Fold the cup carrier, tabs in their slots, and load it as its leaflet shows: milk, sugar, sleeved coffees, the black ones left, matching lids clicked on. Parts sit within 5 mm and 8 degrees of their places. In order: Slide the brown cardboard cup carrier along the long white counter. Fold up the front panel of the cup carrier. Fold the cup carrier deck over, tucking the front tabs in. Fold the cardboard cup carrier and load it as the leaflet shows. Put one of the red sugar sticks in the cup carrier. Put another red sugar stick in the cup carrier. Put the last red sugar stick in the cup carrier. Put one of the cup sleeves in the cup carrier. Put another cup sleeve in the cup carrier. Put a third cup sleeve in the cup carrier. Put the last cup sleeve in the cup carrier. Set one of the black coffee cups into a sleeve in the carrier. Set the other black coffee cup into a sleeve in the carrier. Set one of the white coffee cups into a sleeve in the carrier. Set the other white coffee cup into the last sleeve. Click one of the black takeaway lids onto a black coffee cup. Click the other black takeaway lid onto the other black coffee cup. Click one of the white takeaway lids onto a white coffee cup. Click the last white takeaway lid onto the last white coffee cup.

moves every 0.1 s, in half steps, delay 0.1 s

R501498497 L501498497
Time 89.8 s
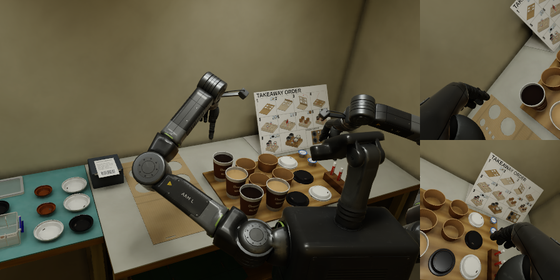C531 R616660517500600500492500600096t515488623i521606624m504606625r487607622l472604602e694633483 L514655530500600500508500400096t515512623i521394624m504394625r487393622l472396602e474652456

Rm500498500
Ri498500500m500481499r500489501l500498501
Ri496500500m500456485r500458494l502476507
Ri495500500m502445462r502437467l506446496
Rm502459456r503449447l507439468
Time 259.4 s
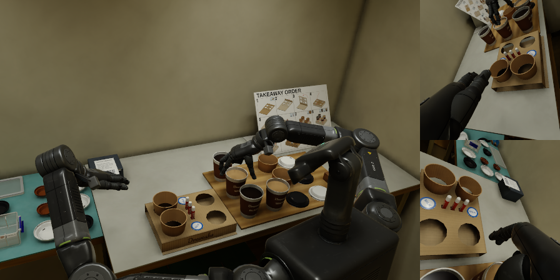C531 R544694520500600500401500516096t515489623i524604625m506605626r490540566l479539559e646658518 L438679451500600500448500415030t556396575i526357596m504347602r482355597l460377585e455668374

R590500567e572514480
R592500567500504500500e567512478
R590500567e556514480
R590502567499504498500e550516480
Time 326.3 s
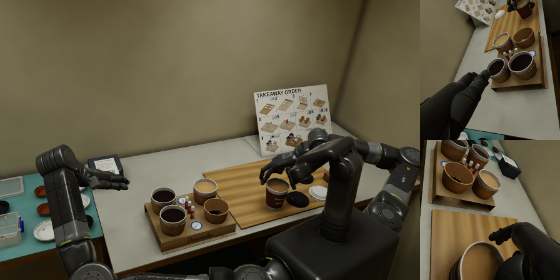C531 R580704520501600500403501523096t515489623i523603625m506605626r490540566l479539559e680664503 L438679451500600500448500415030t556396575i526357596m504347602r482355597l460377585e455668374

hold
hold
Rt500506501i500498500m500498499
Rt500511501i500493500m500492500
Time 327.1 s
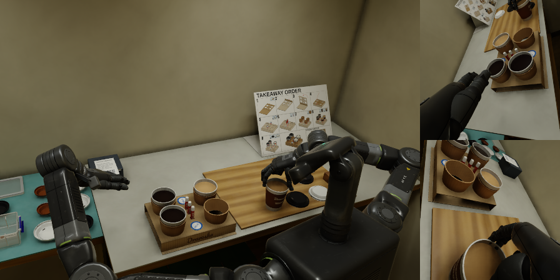C531 R580705520501600500403500523081t515499626i524595625m506593625r490540566l479539559e680664503 L438679451500600500448500415030t556396575i526357596m504347602r482355597l460377585e455668374

Rt500509501i500494501m500498500r500500497l500501498
Rt500519503i500492502m500495500l501500497
Rr500500497l501501497
Rt500517500i499490500m500491499r500500497l501501498
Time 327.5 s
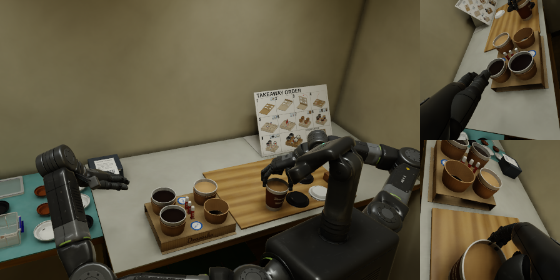C531 R580705520500600500403500523078t515500626i524594626m506592625r490540563l479539557e680664503 L438679451500600500448500415030t556396575i526357596m504347602r482355597l460377585e455668374

Rr500500497l500500498
Rm500490499r500500497l500500498
Rr500500497l500500498
Rt501515501i499491501l500501498
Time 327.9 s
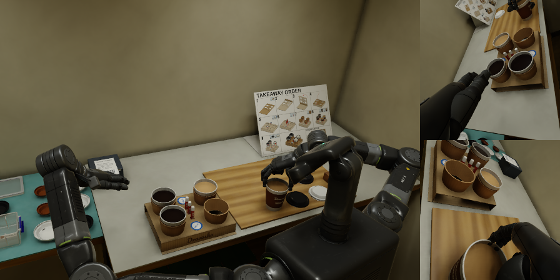C531 R580706520500600500403500523076t515501625i524593626m506592625r490540559l479540554e680665503 L438679451500600500448500415030t556396575i526357596m504347602r482355597l460377585e455668374

R501494497r500501498l500501498
R502488499
R502478499
R502462499t500516501m500492500r499501499l500501499
R499454498
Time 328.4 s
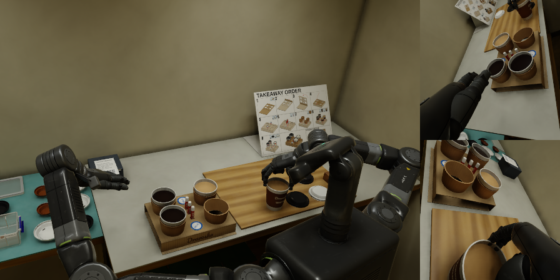C531 R580704520500600500403500523076t516501625i524592626m506591625r491541557l479541552e680664503 L438679451500600500447500415030t556396575i526357596m504347602r482355597l460377585e455668374

R501464497
Rr500501499
hold
hold
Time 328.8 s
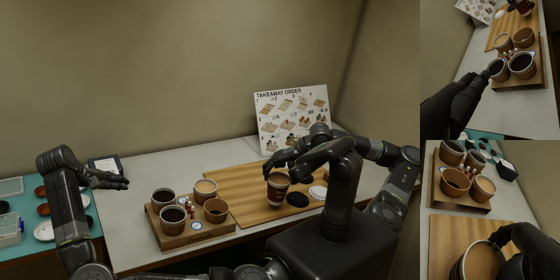C531 R580698520500600500403500523076t515501625i524592626m506591626r490542557l478542551e680663504 L438679451500600500448500415030t556396575i526357596m504347602r482355597l460377585e455668374

R499484498
R495468498
R487452492
R476448485
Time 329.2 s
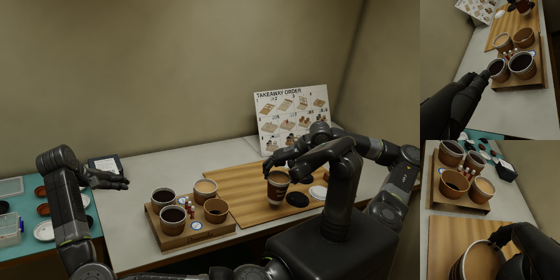C531 R580695520500600500403500523076t515501625i524592626m506591626r490543556l478542551e679662504 L438679451500600500448500415030t556396575i526357596m504347602r482355597l460377585e455668374

R455446476e461464521
R438448469500502500500
R422454460
R412464455500502500500
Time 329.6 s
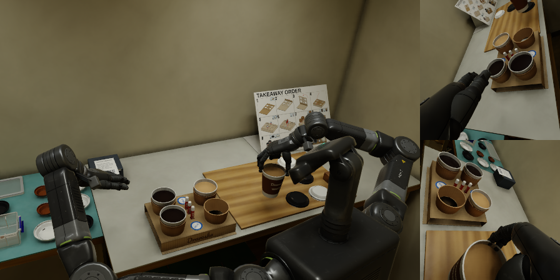C531 R571686516500600500403500523076t515501625i524592626m506591626r490543556l478542551e671655508 L438679451500600500448500415030t556396575i526357596m504347602r482355597l460377585e455668374

R406474453501502502500e409456524
R406480451501504502500e409456518
R408484452e407460512
R408488452e401466508
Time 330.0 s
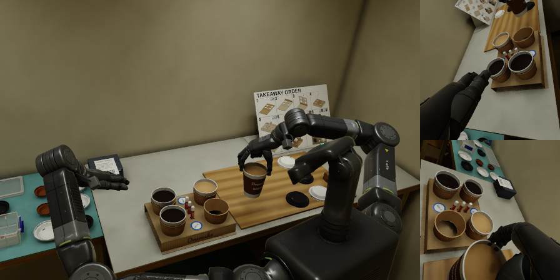C531 R552680507500600500403500525076t515501625i524592626m506591626r490543556l478542551e652647513 L438679451500600500448500415030t556396575i526357596m504347602r482355597l460377585e455668374

R410492456501502502500e401470502
R417496458e408476497
R429498464e419482493
R445502471e435486492
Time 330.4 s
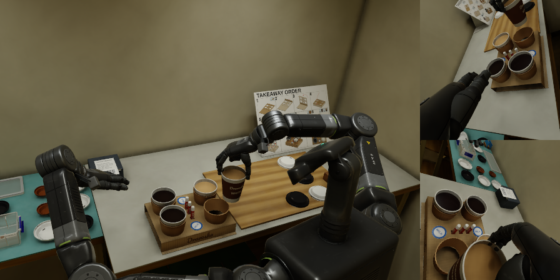C531 R533679498500600500404500527076t515501625i524592626m506591626r490543556l478542551e633640514 L438679451500600500448500415030t556396575i526357596m504347602r482355597l460377585e455668374

R463508479500502500500
R476508487
R491508493
hold
